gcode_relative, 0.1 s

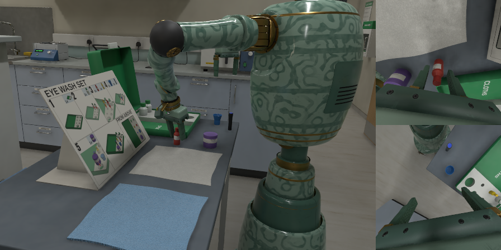R 412 -8 1052, 0 0 -100, 0 100 0, 110. L 274 363 857, 5 -27 -96, 98 18 0, 44. Base. Camera -638 1033 1249, 75 -59 -30, -61 -79 3

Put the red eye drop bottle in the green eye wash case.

T2 G91 G1 X-0.1 Y0.0 Z-0.3 A0.0 B0.0 C0.0 S18.6
